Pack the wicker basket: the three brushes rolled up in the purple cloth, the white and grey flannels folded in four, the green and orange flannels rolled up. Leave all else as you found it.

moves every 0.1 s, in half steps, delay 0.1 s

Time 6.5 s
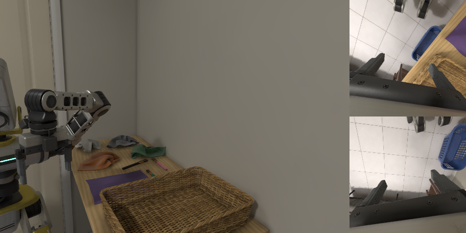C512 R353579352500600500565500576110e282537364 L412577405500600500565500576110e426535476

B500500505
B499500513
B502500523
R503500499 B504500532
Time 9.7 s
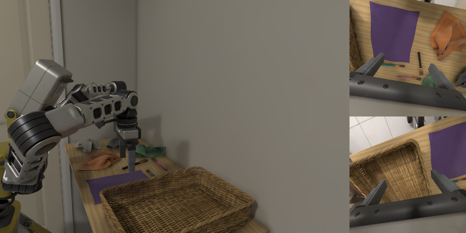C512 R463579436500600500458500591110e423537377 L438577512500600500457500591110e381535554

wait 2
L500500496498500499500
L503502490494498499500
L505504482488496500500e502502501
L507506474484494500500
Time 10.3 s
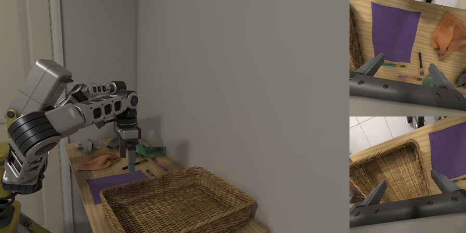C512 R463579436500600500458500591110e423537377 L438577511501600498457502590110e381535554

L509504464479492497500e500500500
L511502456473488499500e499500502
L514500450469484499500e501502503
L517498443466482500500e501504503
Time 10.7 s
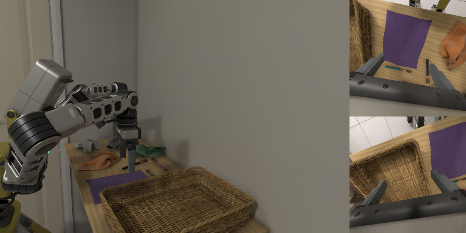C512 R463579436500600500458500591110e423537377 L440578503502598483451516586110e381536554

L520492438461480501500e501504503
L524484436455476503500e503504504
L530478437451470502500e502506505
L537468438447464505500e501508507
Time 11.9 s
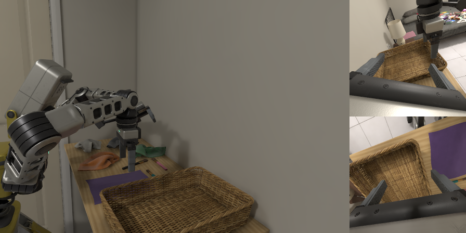C512 R463579436500600500458500591110e423537377 L471556475546532417414540468110e383540556

L579500507428446543500e531532497
L568526496430450548500e539540492
L556552490438452555500e542546486
L542570491449454556500e538542485
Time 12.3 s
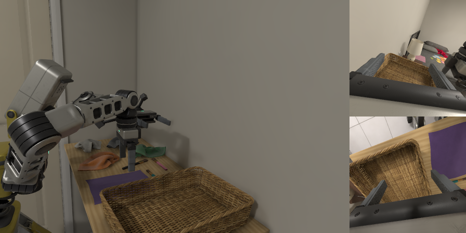C512 R463579436500600500458500591110e423537377 L489555477572509431433486427110e389546555

L526570503466454550500e528526483
L515554522486450538500e512504482
L504536543504450530500e500482479
L494516561516450520500e490466481
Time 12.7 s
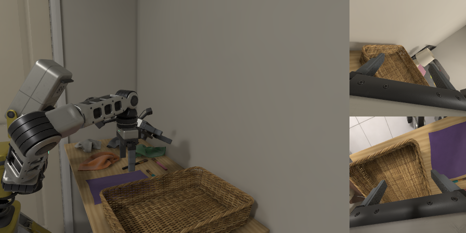C512 R463579436500600500458500591110e423537377 L495569478587523457474447419110e395551551

L487510577516446520500e487460479
L484522587504440530500e487466477
L483544580482440540500e496482477
L487560561462444543500e505496482
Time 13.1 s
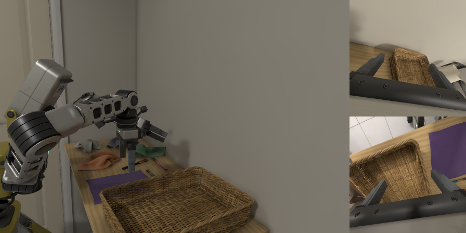C512 R463579436500600500458500591110e423537377 L493573493591542496518452414110e393544547

L487566541452450542500e511506488
L485564524448454540500e514512492
L480556516449452538500e513516493
L473548515447448537500e513518498
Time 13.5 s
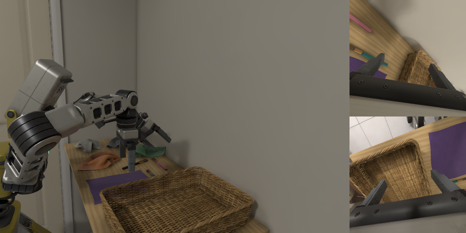C512 R463579436500600500457500591110e423537377 L489587503571570509563442448110e395545544

L465540517447440542500
L458530522451438544500
L454522521460444540500
L457512520469452535500e507522513
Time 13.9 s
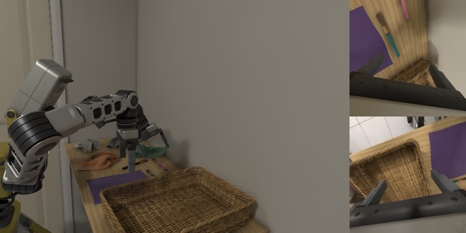C512 R463579436500600500458500591110e423537377 L482596507544590502590456504110e397549545

L459506516477460533500e508524511
L464504516482466529500e506520510
L470502513485472524500e504514509
L474502511488478521500e503512506
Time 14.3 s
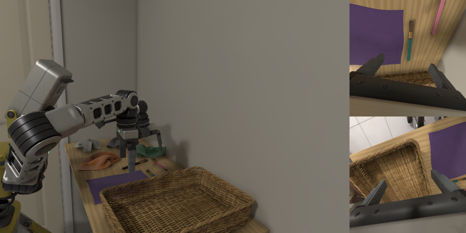C512 R463579436500600500458500591110e423537377 L473597511521598494590483539110e399554548

L477500508490482518500e504508505
L484500505493488512500e503508504
L491498504496492507500
hold
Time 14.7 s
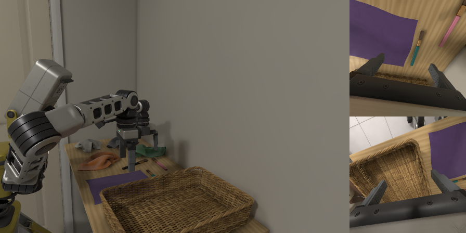C512 R463579436500600500458500591110e423537377 L468598513509599489585498553110e399556549

L499500502
hold
L500500500
hold
L507512499500500500460
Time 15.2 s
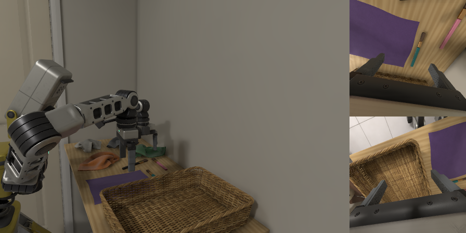C512 R463579436500600500458500591110e423537377 L468598513508599488584500554110e399556549

L521534500501500503460
L531550501501502503460
L534556500500502500460
L532554500
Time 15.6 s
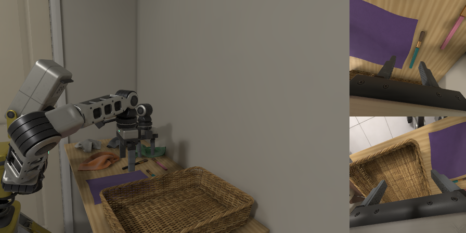C512 R463579436500600500458500591110e423537377 L472604513507599488584501554056e402560547

L532552500
L528550499
L519546499
L514540499
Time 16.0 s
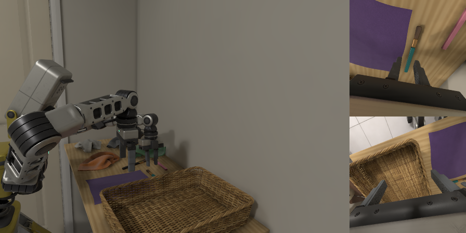C512 R463579436500600500458500591110e423537377 L478615513507599488585501553030e406568542

L511538497
L507538499e505514496
L504538500e503512499
L502526501
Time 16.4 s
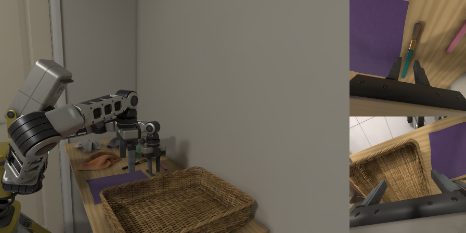C512 R463579436500600500458500591110e423537377 L481624513507599488585500553030e408572540

L500512500
hold
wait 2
L500502500
hold
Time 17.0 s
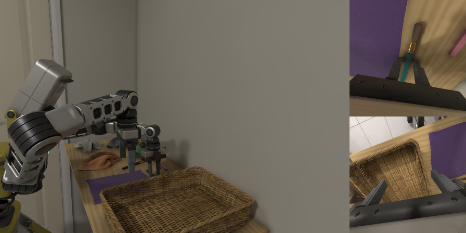C512 R463579436500600500458500591110e423537377 L481628513507599488585500553030e408574540

L500504500
L500504500
L500506500500502500500
hold
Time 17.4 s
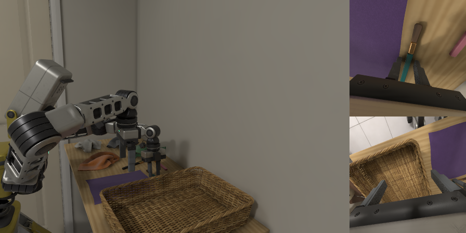C512 R463579436500600500458500591110e423537377 L481628513507599488585500553030e408574540

L500504500
L500504500
L500504500
L500504500
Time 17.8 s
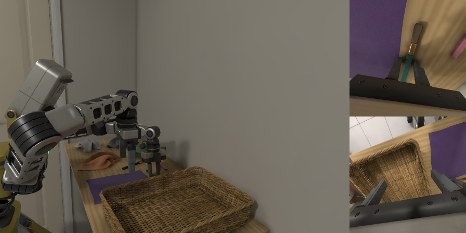C512 R463579436500600500458500591110e423537377 L481629513507599488585500553030e408575540

L500506500
L500508500
L500500500
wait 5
L500500500
L500498500501498498493
hold
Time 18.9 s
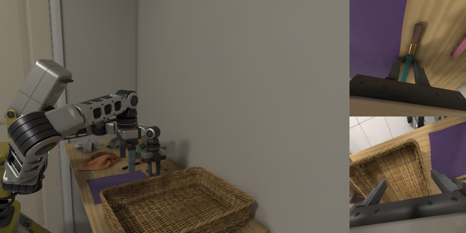C512 R463579436500600500458500591110e423537377 L481629513507599488585500553030e408575540

L500498500500500500493
L500500500
L500500500500500500493
hold
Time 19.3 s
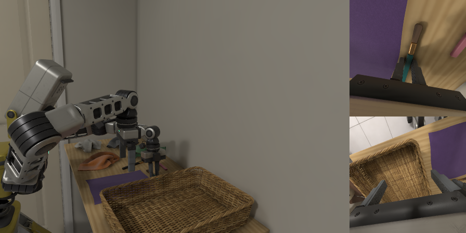C512 R463579436500600500458500591110e423537377 L481629513507599488585500553019e408574541

L500500500500500500495
hold
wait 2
L493478496
L484458491
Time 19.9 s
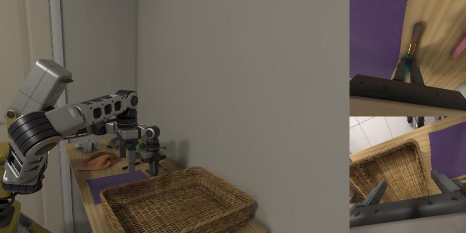C512 R463579436500600500458500591110e423537377 L481629513508599488585500553013e408574541

L468460484498502499500
L452476476500504500500
L446486473500504500500
L447488471499504502500e479476530
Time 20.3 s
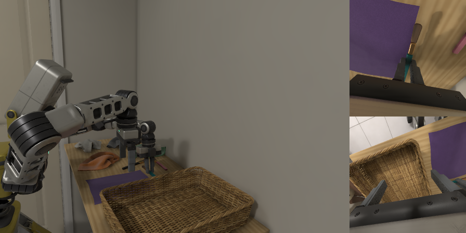C512 R463579436500600500458500591110e423537377 L474622509508599488585499552013e405569547

L446498473499504502500
L448510474499504502500
L451516473499504502500
L453516474500504500500
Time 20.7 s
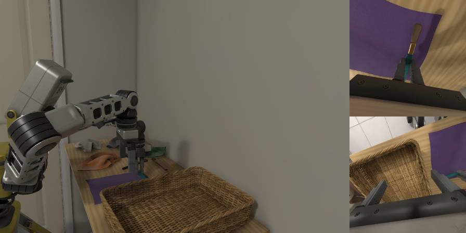C512 R463579436500600500458500591110e423537377 L463621503507599488587500549013e401566553

L463522480
L479526488
L491524495
L498518499e500500500
